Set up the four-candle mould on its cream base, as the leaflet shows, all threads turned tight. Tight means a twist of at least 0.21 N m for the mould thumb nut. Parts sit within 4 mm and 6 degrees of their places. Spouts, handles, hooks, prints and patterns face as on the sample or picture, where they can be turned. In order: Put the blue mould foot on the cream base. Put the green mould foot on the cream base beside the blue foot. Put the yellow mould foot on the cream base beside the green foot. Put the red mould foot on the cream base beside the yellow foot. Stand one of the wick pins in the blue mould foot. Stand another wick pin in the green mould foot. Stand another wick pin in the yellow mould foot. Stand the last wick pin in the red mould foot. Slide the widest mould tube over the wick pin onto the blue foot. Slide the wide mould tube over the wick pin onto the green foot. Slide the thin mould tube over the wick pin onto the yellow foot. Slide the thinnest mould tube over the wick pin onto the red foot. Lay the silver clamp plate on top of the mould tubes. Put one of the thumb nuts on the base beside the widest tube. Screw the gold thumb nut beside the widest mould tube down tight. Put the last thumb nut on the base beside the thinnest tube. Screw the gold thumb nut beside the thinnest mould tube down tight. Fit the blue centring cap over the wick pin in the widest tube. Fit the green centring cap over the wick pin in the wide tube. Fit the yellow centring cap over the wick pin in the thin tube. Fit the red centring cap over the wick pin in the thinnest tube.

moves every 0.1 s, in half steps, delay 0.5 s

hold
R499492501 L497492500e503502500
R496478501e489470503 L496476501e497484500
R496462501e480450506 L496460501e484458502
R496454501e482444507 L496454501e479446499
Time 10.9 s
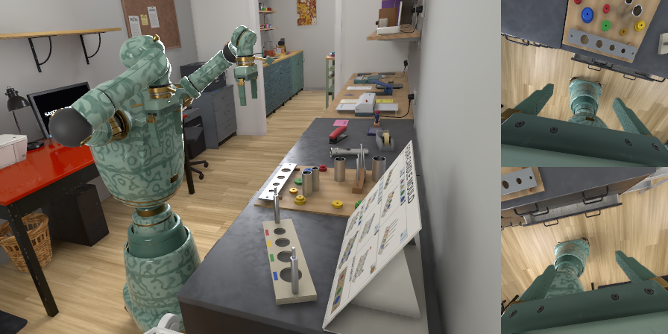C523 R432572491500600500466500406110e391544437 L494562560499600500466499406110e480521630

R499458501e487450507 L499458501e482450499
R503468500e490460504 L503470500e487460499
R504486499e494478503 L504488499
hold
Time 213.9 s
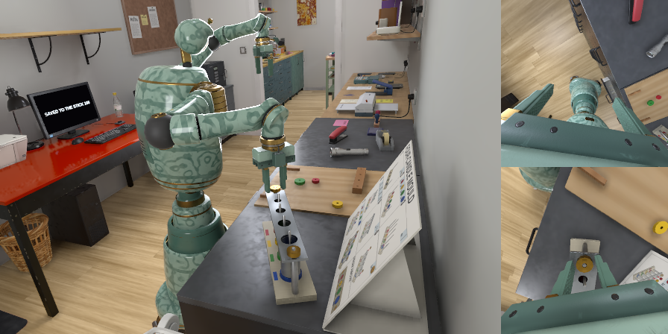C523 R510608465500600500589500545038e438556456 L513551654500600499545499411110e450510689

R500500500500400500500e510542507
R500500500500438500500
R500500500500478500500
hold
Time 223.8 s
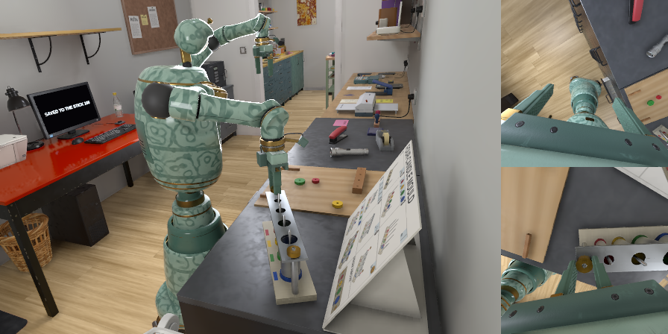C523 R510609465500600501505501400028e441533458 L513551654500600499545499411110e450510689

R500498500497610500500
R500498500497610500500e523456517
R499498499497610500500
R499498499497602500510e526460520
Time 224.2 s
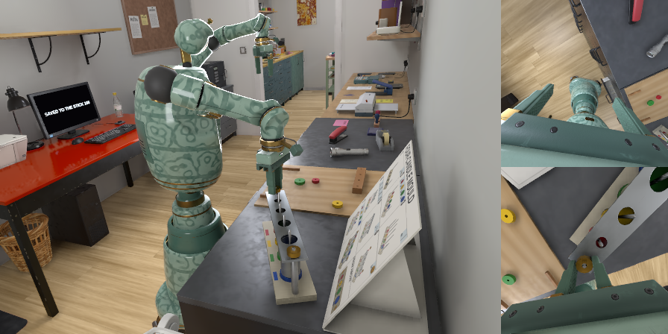C523 R510609465500600501429501430028e444524461 L512551654500600499545499411110e450510689

R499498499497564500500
R500496500500522500500
R500498500500504500500
hold
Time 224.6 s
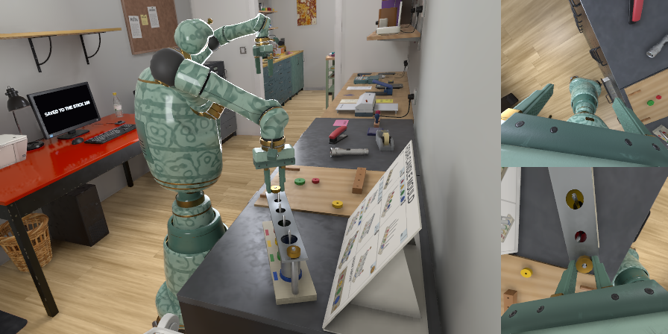C523 R510609465500600500400500505028e450514464 L513551654500600499545499411110e450510689

hold
hold
R499500499500454500500
R499500499501408501500e474536480
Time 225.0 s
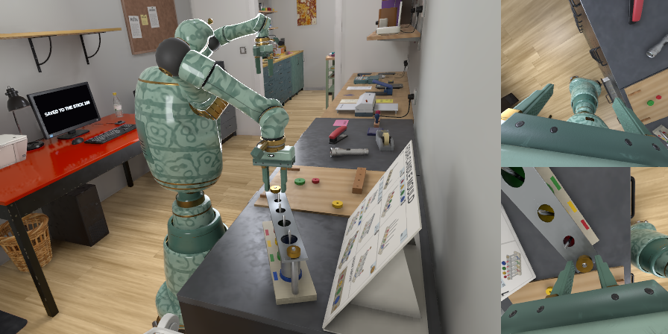C523 R510609465500600500406500534038e452511466 L513551654500600499545499411110e450510689

R499500499501394501500
R500500500501394501500e474544480
R499500501501392501500
R499500501501392501500e480544486
R500500500500392500500
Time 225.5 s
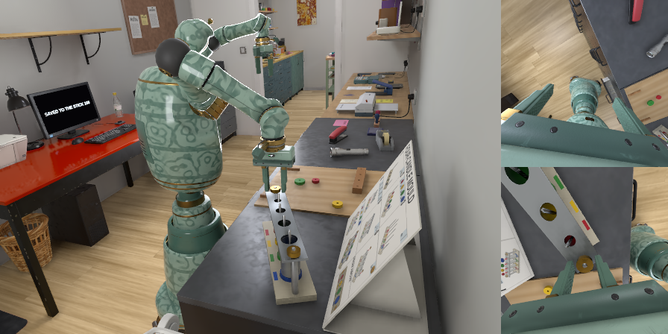C523 R510609465500600500402500521038e451512465 L513551654500600499545499411110e450510689

R500500500500392500500e483544489
R497500500501392501500
R500500500501392501500e490542490
R500498500500394503500e490544490
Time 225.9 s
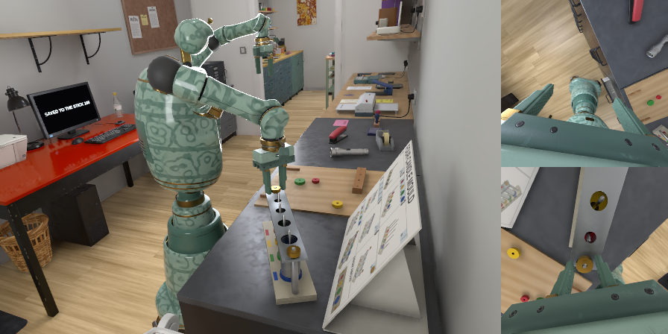C523 R510609465500600500424500435038e444524461 L513551654500600499545499411110e451510689

R500500500500394503500
R499500501501392501500e491542494
R500500500500392500500
R499500499500392500500e493544496
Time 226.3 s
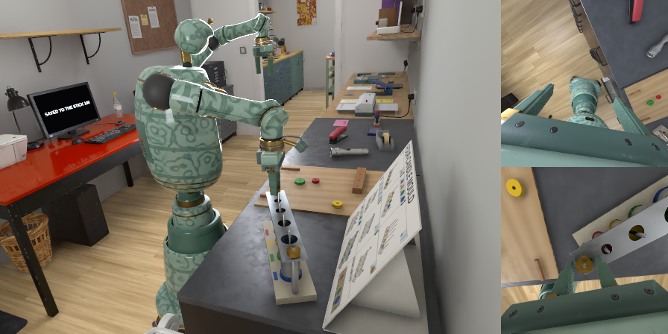C523 R510609465500600500496500400038e441534458 L513551654500600499545499411110e450510689

R497500500501394501500
R500500500501392501500e497544497
R500498500501392501500
R500498500501392501500e500546500
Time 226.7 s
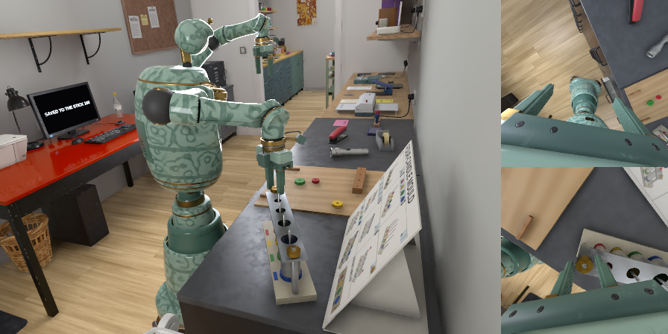C523 R510609465500600500570500429038e439543457 L513551654500600499545499411110e451510689

R499500501500392500500
R500500500500392500500e501542501
R500500500501394501500e501542501
R500500500501394501500e504546504
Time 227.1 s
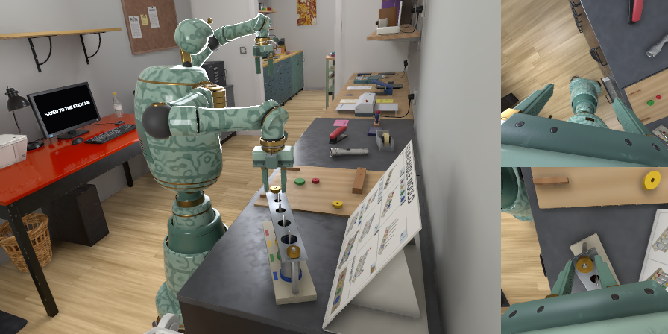C523 R510609465500600500600500492038e438550456 L513551654500600499545499411110e450510689

R500500500501392501500
R499498501501392501500e504542504
R497498500500400500500
R499500499500438500500
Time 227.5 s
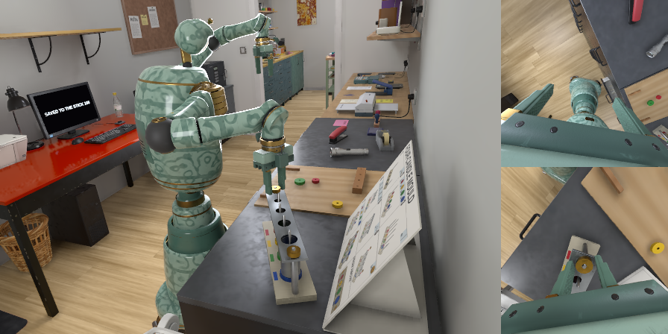C523 R510609465500600500573500568038e438560457 L513551654500600499545499411110e450510689

R500502500501478501500
R501500501
R500498500500502500462
hold
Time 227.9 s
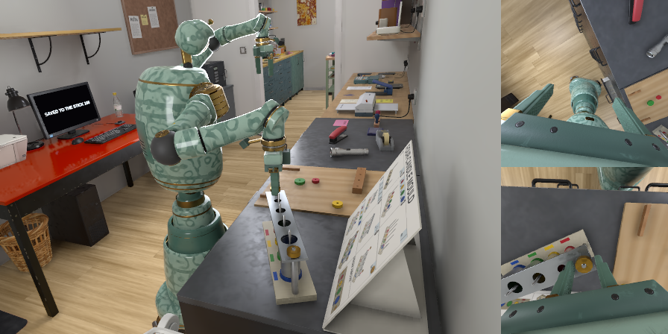C523 R510609465500600500501500600038e440569458 L513551654500600499545499411110e451510689

hold
R499500501
hold
hold
